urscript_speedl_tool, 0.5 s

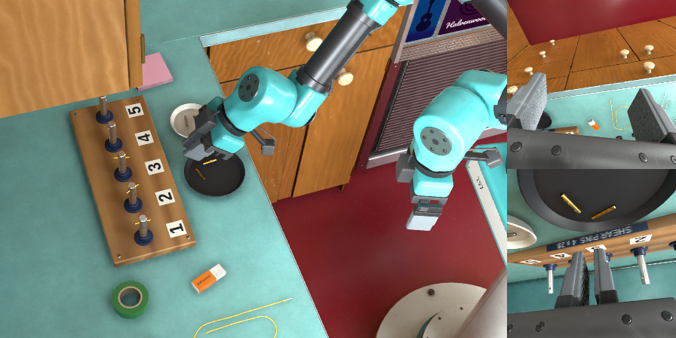R -4 1238 884, -62 78 -9, 16 1 -99, 10. L 359 1095 711, 0 100 0, -3 0 -100, 94. Camera 1301, 7 82 56, 100 -8 0

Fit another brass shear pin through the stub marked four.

speedl(in_tool([0.061, -0.015, -0.037, -0.08, -0.05, -0.08]), a=5) # right
rq_move(228) # right
speedl(in_tool([0.000, 0.000, 0.000, 0.00, 0.00, 0.00]), a=5) # left
rq_move(0) # left
